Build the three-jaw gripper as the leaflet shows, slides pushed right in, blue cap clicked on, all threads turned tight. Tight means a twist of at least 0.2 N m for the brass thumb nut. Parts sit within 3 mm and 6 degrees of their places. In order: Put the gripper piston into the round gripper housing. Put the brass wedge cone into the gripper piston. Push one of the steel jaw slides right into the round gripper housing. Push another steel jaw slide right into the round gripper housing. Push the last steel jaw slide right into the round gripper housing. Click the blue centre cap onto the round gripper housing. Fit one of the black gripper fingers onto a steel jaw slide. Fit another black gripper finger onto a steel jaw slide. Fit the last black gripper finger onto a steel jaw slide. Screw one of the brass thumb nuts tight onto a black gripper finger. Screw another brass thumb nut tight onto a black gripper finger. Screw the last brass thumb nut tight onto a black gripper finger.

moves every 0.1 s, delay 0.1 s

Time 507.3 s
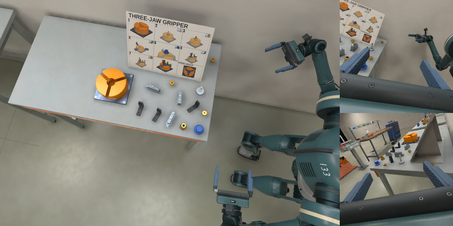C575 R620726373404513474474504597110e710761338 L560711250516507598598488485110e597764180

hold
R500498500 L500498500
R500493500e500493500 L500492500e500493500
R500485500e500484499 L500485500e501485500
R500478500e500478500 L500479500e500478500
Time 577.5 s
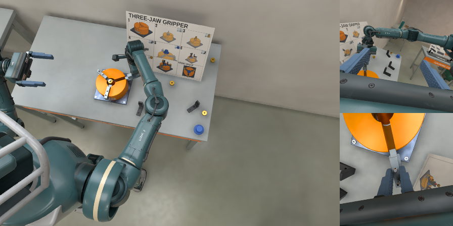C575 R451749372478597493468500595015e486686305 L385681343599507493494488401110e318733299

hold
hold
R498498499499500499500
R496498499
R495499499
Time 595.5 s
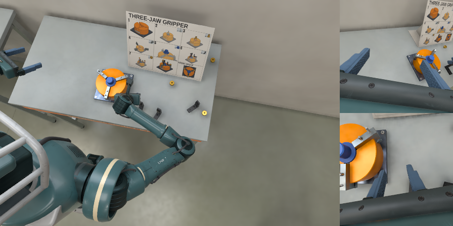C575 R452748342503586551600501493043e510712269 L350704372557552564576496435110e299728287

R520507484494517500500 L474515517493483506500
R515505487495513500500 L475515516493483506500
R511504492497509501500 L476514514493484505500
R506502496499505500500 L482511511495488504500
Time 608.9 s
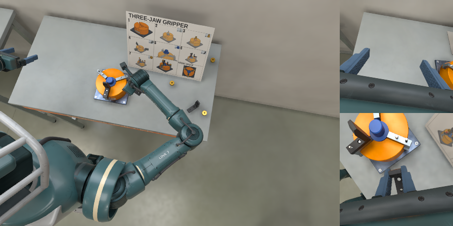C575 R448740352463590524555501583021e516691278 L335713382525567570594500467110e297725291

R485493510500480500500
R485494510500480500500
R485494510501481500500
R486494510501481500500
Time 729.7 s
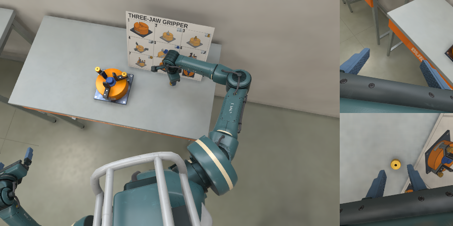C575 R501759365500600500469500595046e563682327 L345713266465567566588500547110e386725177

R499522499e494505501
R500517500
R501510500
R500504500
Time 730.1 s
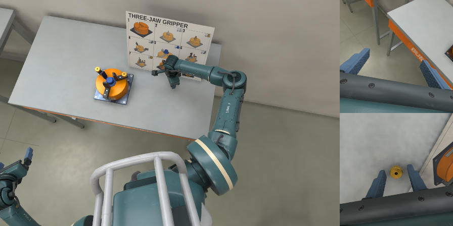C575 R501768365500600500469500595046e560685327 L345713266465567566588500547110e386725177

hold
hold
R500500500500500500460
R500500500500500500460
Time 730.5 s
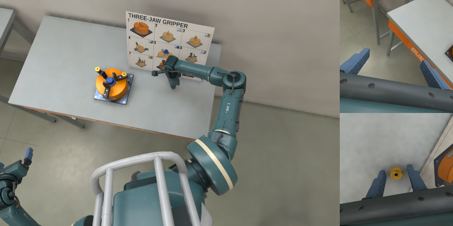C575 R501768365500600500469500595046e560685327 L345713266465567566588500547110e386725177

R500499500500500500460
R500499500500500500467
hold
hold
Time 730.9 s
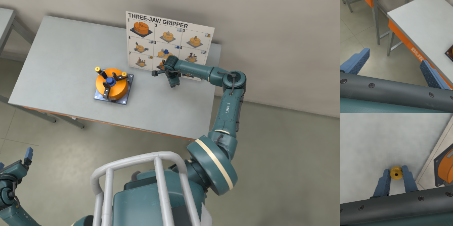C575 R501768365500600500469500595025e560685327 L345713266465567566588500547110e386725177

R499498500
R496489499
R489479497
R474475493
R460475488
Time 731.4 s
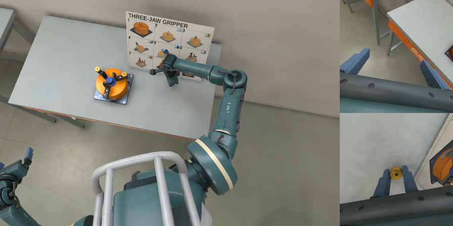C575 R498762364500600500469500595025e560683327 L345713266465567566588500547110e386725177

R452476487
R450477486
R450477486
R450477485
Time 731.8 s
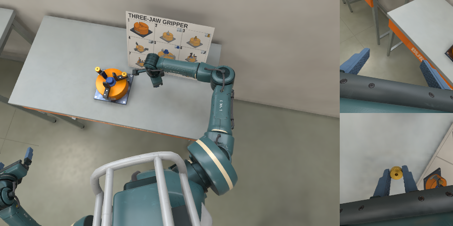C575 R478752358500600500469500595025e548682331 L345713266465567565588500547110e386725177

R450477485
R451478486
R451477486
R450477486
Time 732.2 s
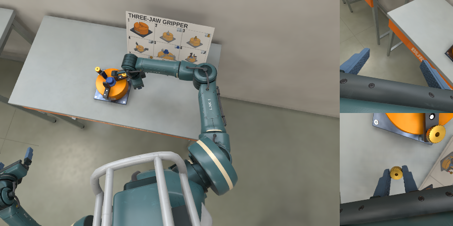C575 R457743353500600500469500595025e531680333 L345713266465567565588500547110e386725177

R450477485
R450477485
R450477486
R451478486
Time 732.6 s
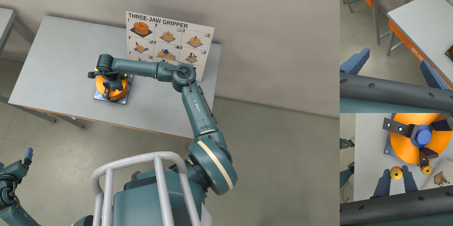C575 R436733347500600499469501595025e512676330 L345713266465567565588500547110e386725177

R456486487
R463496489
R477512494
R490524497
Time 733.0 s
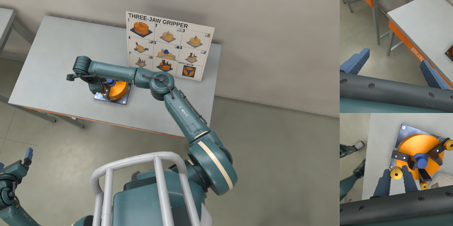C575 R419728342500600500469501595025e492673322 L345713266465567565588500547110e386725177

R498528500
R500523500
R500513500
hold
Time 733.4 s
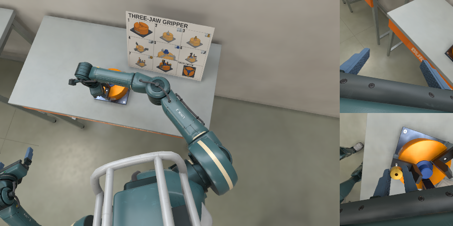C575 R417739342500600500469500595025e489678319 L345713266465567566588500547110e386725177

R500500500
hold
R500501500
R500504500
R500508500
R499509500
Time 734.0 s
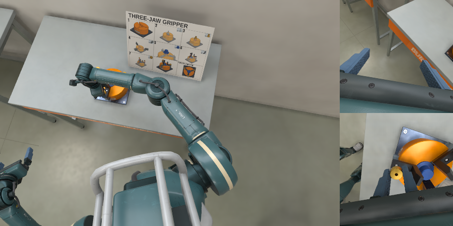C575 R417740342500600500469500595025e489679319 L345713266465567566588500547110e386725177

R499508500
R500506500
R501506501
hold
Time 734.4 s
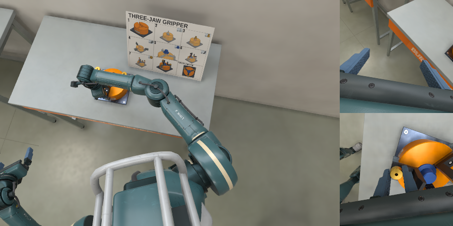C575 R417743341500600500469500595025e488680318 L345713266465567566588500547110e386725177

R500502500
R500502500500499500500
hold
R500502500500500500500
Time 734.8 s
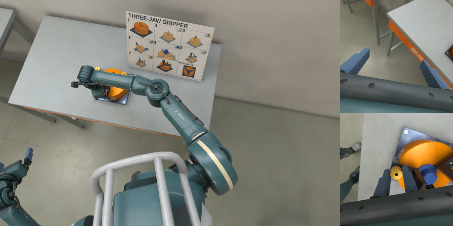C575 R417744342500600500468500595025e488681318 L345713266465567566588500547110e386725177

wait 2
R500502501500522500500
R500502501500543500500
R500502501500553500500
R500501500500554500500
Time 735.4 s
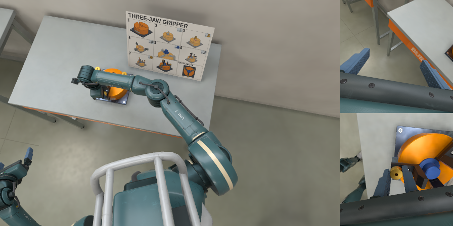C575 R417744342500600500497500600025e488681318 L345713266465567566588500547110e386725177

R500501500500555500500
R500501500500555500500
R500501500500554500500
R500501500500553500500
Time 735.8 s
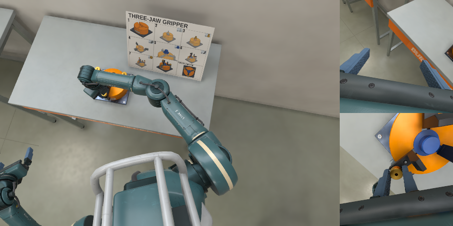C575 R417744342499600500569500572025e489681318 L345713266465567566588500547110e386725177

R500501500500553500500
R500501500500554500500
R500501500500554500500
R500501500500554500500
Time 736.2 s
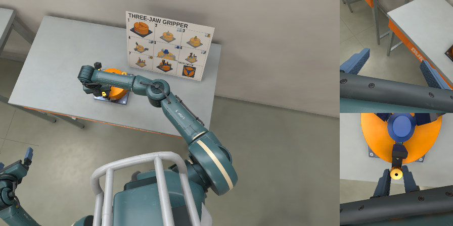C575 R417744342499600500600501503025e489682318 L345713266465567566588500547110e386725177

R500501500500553500500
R500501500500553500500
R500501500500554500500
R500501500500554500500
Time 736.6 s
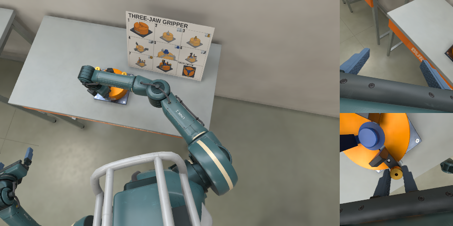C575 R417744342499600500574501432025e489682318 L345713266465567566588500547110e386725177

R500501500500553500500
R500501500500550500500
R500501500500532500500
R499501501500512500500
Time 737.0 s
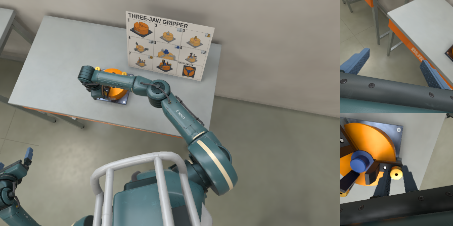C575 R417744342499600501506501400025e489683318 L345713266465567566588500547110e386725177

hold
hold
R500501501500500500510
R500501501500500500508
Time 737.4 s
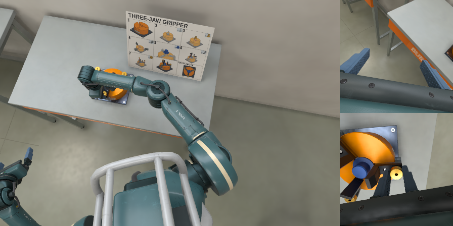C575 R417744342500600500495500400025e489683318 L345713266465567566588500547110e386725177

R500501500
hold
R500500500500496500500
R500500500500478500500
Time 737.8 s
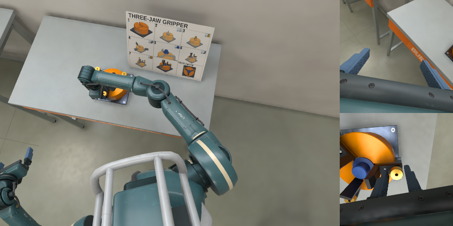C575 R417744342500600500495500400033e489683318 L345713266465567566588500547110e386725177

R499499500500458500500
R499499500500449500500
R500499500500447500500
R500500500500446500500
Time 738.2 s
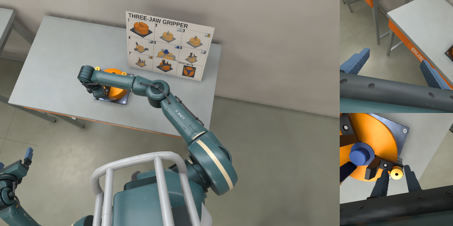C575 R417744342500600500543501410033e488682318 L345713266465567566588500547110e386725177

R500500501500446500500
R500500500500446500500
R500499500500446500500
R500499500500447500500
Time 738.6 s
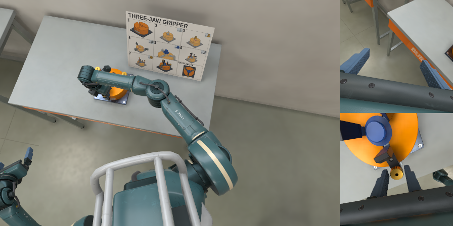C575 R417744342500600500594501467033e489682318 L345713266465567566588500547110e386725177

R500500500500446500500
R500500500500446500500
R500500500500446500500
R500500500500446500500
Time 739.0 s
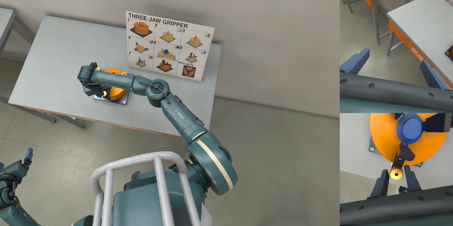C575 R417744342500600500590500543033e489681318 L345713266465567566588500547110e386725177

R500500500500447500500
R500500500500446500500
R500500500500447500500
R500500500499446500500
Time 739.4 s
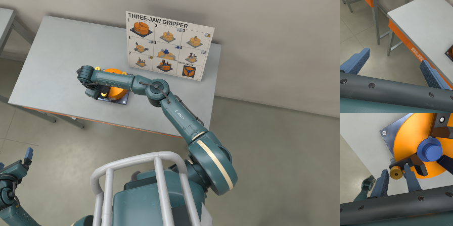C575 R417744342500600501534500594033e489681318 L345713266465567566588500547110e386725177

R500500500499446500500
R500500500500446500500
R500500500500447500500
R500500500500446500500
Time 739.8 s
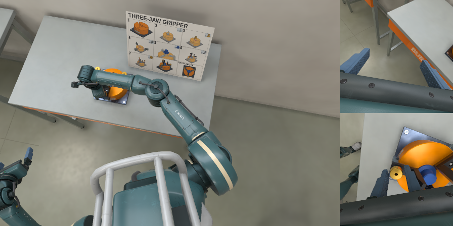C575 R417744342500600500458500591033e488680318 L345713266465567566588500547110e386725177

R500500500500446500500
R500500500500446500500
R500500500500446500500
R500500500500446500500
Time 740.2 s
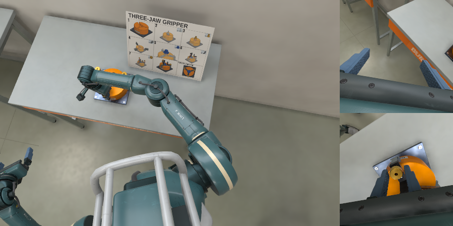C575 R417744342500600500406500534033e488680318 L345713266465567566588500547110e386725177

R500500501500447500500
R500500500499447500500
R500500500499446500500
R500500500500446500500
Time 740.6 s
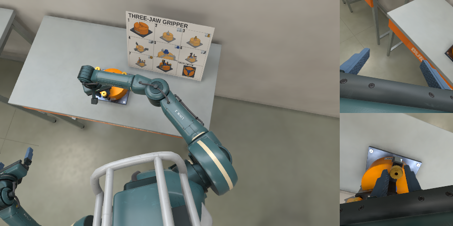C575 R417744342500600500409500459033e488680318 L345713266465567566588500547110e386725177

R500500500500450500500
R500500500500468500500
R500500500500488500500
hold
